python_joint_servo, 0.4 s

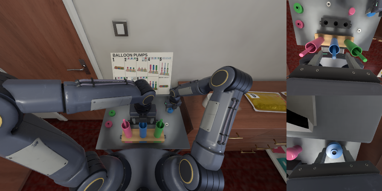R joints 5 47 1 99 -36 38 15, 480 -223 24, 0 0 -100, 17 -99 0, 51. L joints -41 17 11 114 -17 66 62, 274 -1 259, 0 0 -100, 0 -100 0, 76. Torso joints 515. Base. Camera 49 -1 743, 63 0 -78, 0 -100 0
right.servo_j([0.093, 0.819, 0.020, 1.736, -0.620, 0.655, 0.257])
right.gripper.move(0.051)
left.servo_j([-0.719, 0.304, 0.188, 1.997, -0.295, 1.146, 1.075])
left.gripper.move(0.076)
torso.move(0.515)
base.move(0.000, 0.000, 0.000)

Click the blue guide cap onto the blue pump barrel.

right.servo_j([-0.033, 0.649, 0.041, 1.882, -0.582, 0.725, 0.356])
right.gripper.move(0.041)
left.servo_j([-0.694, 0.196, 0.189, 1.878, -0.261, 1.357, 0.982])
